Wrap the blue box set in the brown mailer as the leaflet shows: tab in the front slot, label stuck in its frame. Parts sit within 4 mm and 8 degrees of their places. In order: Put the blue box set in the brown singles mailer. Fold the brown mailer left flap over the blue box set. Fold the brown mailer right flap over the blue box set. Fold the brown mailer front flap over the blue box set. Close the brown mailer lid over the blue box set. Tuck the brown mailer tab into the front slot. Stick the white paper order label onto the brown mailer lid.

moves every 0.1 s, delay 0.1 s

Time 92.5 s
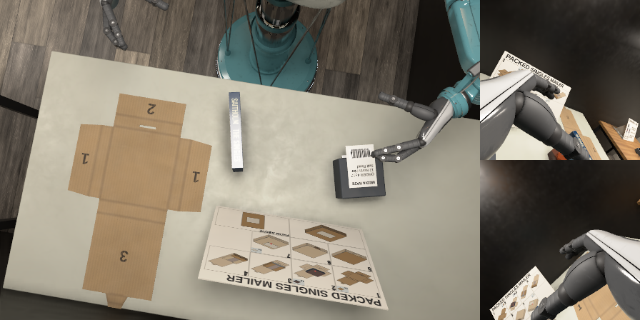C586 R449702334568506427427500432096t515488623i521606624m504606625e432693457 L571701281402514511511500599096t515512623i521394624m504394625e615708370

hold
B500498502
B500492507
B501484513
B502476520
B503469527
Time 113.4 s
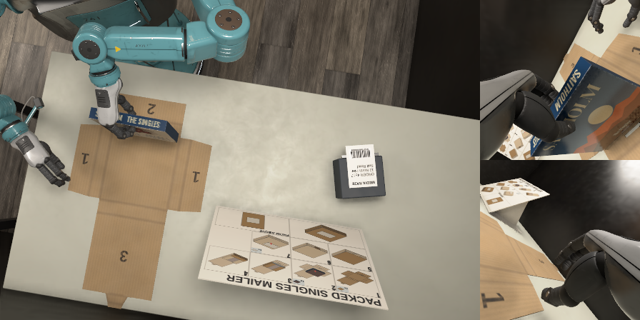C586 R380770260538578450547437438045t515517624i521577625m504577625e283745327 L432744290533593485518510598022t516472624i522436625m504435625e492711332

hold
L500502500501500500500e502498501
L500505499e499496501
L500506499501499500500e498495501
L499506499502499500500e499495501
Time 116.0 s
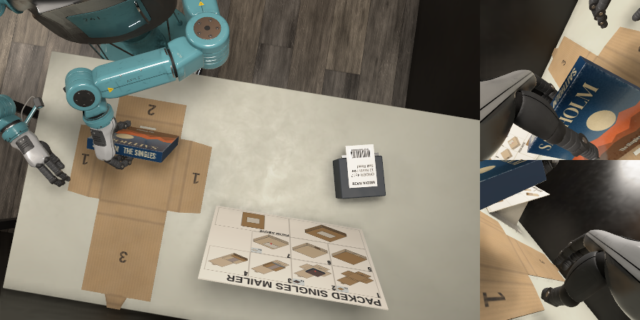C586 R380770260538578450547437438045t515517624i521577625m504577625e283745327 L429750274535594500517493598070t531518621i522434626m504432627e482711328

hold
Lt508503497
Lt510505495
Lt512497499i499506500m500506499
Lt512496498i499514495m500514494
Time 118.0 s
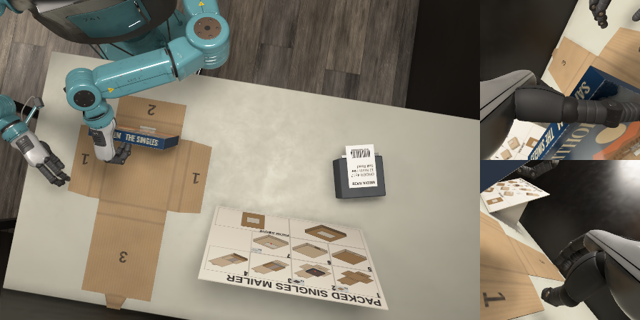C586 R380770260538578450547437438045t515517624i521577625m504577625e283745327 L429750272534594500517494598035t593511592i520462611m505460610e482712328

L498506485499501503500t504492499
L497508481499501504500t505494497m500501500
L497511477498501505500
L496515473497502507500
L496520471497503508500t508493490i500499498e497516496
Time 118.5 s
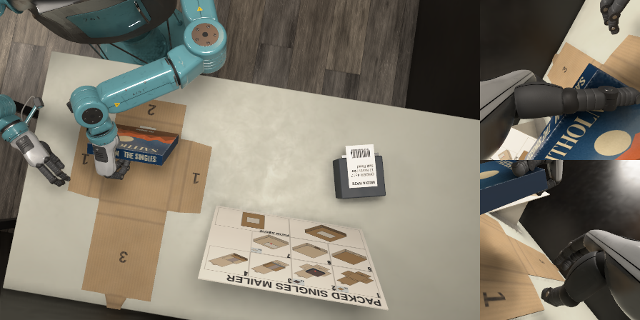C586 R380770260538578450547437438045t515517624i521577625m504577625e283745327 L427753263528596498520497598027t599503590i520462613m505459610e480716327

L496524469497503508500t508494491i501497500m500502499e495518496
L495528468497503509500t507494492i501496500m501502498e494521496
L496532470497503509500t506495492i500498499m501503496
L497533473496503509500t506495490i500501499
L497531479496503508500t507495489i500503500m500502496
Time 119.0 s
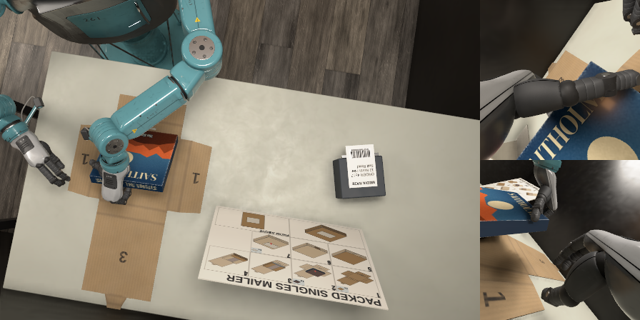C586 R380770260538578450547437438045t515517624i521577625m504577625e283745327 L425767247513599493525504597021t609495578i520459612m505460610e478727324

L498519488497502505500t506495489
Lt505496490m499500499
Lt504495490m499499501
L500500500500500500500t503495491m500498503
L500504498500500501500m500499504
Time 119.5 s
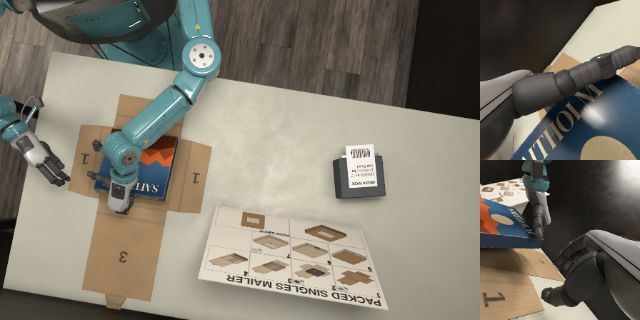C586 R380770260538578450547437438045t515517624i521577625m504577625e283745327 L424776241505599489527509596011t618487561i520462612m505460609e477734324

L500508495500501502500
L499514493499501504500m500502500
L499519493499501505500m500502498
L500520494499501504500i500498500m500502497
L500517495499501503500
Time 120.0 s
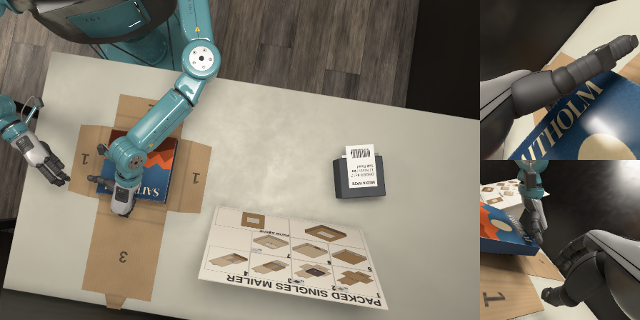C586 R380770260538578450547437438045t515517624i521577625m504577625e283745327 L423782239500599488528511595008t620484555i520462612m505459612e476738324

L499513496499501502500i500499499m500501498
L499510495499501502500i500500499m501501497
L499506494i500501499m500501499
L499503493i500503499
L498500491i500501500m500500501
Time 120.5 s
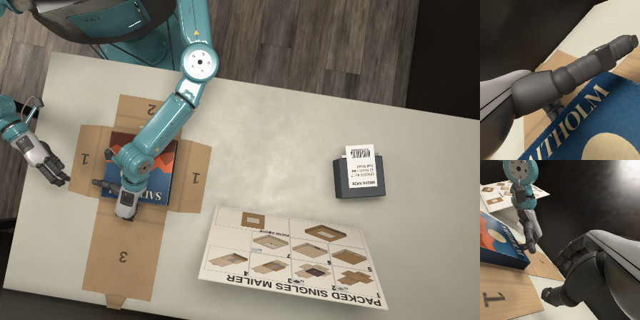C586 R380770260538578450547437438045t515517624i521577625m504577625e283745327 L423789235496599487529514595008t620484555i520461611m505461609e473742324

R500500500 L498499491
L498492490
L498481489i500500501
L498473490
L499471493e488478498
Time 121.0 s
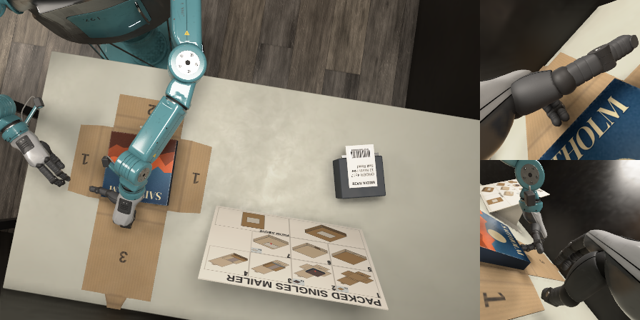C586 R380770260538578450547437438045t515517624i521577625m504577625e283745327 L422783230496599487529514595008t620484555i520462612m505460610e464738323

L500479496e493482499
L500490498e497491500
hold
hold
L510498507498503502500t498503506i500493504m499493505
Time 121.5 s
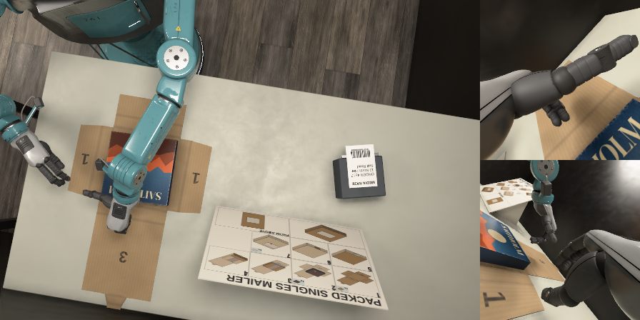C586 R380770260538578450547437438045t515517624i521577625m504577625e283745327 L422776228496599487529514595008t620484555i520462612m505460610e462733323

L522497516495507503500t481516534i501461513m499463516
L534498525493510505500t454521554
L539497531492512507500t426515556
L542496534491514507500t415501535
L544496534491514507500t440495515e564514536
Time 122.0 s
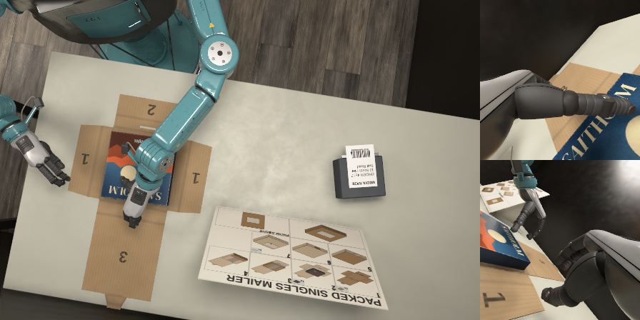C586 R380770260538578450547437438045t515517624i521577625m504577625e283745327 L433775237488597478540525588065t575506610i521425625m504426625e490738329

L544496534491514508500t470494503e555513539
L543497534491514508500t492492500
L543497534491514507500t498490500
L544497533491514507500t500491499
L544496532491514507500t500490500
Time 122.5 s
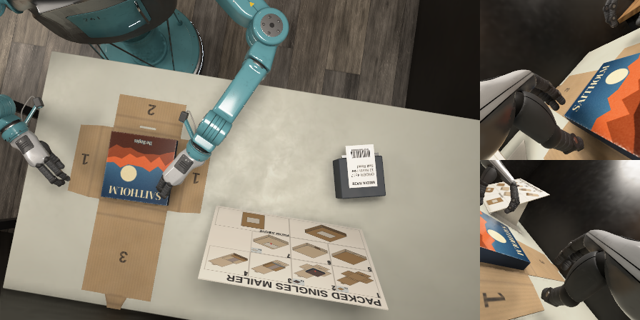C586 R380770260538578450547437438045t515517624i521577625m504577625e282745327 L457772257467588466556547568055t515493625i521423625m504424626e521749354

L543497532491514507500t500499500i500502500
L536497528492512506500t500492500i500506500m500503499
L528498521494510505500t500496500i500499501m500499500
L517499512497506503500t500494500i500501500m500501500
Lt500499500i500497500m500498500
